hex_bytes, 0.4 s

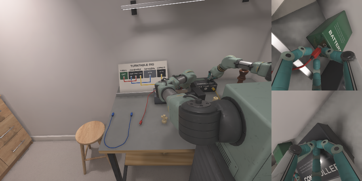R 562 544 997, -12 79 60, 15 61 -78, 0, tips 0 -6 147, 5 2 146, -5 2 146. L 329 580 976, 5 70 71, 8 -71 70, 25, tips 0 21 146, 18 -10 147, -18 -11 147. Base. Camera 629, -5 51 86, 99 10 0

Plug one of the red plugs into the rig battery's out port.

800800800800800800C518008008008008008008008008007FA80081E800800800D25800800800800800800800800800800800800
